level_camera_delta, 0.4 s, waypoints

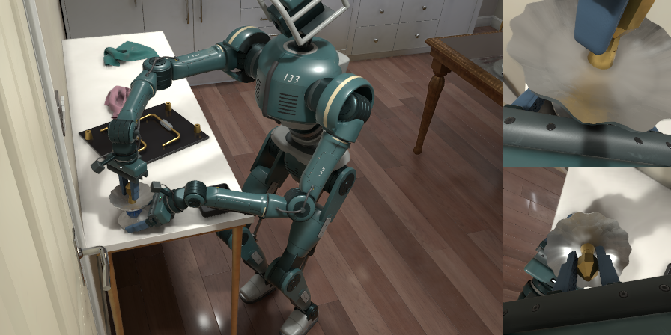R -302 958 1132, 0 100 0, -82 0 57, 28. L -299 1052 1135, -87 49 4, 5 0 100, 94. Base. Camera 1066, 3 60 80, 100 -4 0

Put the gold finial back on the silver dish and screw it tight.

R502500500500607500472 L500504499500498499490 B500500500
